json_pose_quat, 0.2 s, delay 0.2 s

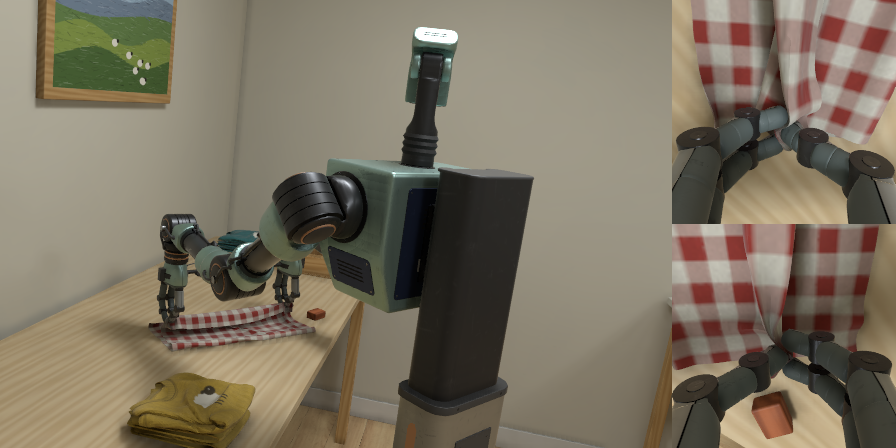R 630 -182 55, 2 -1 -100, 100 -5 2, 0, tips 0 -6 142, 12 6 145, -12 6 144. L 647 169 56, 3 0 -100, -100 4 -3, 0, tips 0 6 143, 12 -5 144, -12 -7 144. Base. Camera -729 905 646, 72 -66 -19, -65 -75 12
{"right": {"position": [0.630, -0.182, 0.055], "rotation": [0.012, 0.724, 0.689, 0.005], "gripper": 0.000, "thumb": [0.000, -0.006, 0.142], "index": [0.012, 0.006, 0.145], "middle": [-0.012, 0.006, 0.144]}, "left": {"position": [0.647, 0.169, 0.056], "rotation": [0.012, -0.693, 0.721, -0.008], "gripper": 0.000, "thumb": [0.000, 0.006, 0.143], "index": [0.012, -0.005, 0.144], "middle": [-0.012, -0.007, 0.144]}, "base": [0.000, 0.000, 0.000]}

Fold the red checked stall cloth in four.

{"right": {"position": [0.605, -0.181, 0.081], "rotation": [0.035, 0.726, 0.686, 0.028], "thumb": [0.000, 0.012, 0.132], "index": [0.012, -0.009, 0.137], "middle": [-0.012, -0.009, 0.137]}, "left": {"position": [0.621, 0.170, 0.082], "rotation": [0.033, -0.694, 0.718, -0.029], "thumb": [0.000, -0.012, 0.132], "index": [0.012, 0.008, 0.137], "middle": [-0.012, 0.007, 0.138]}}
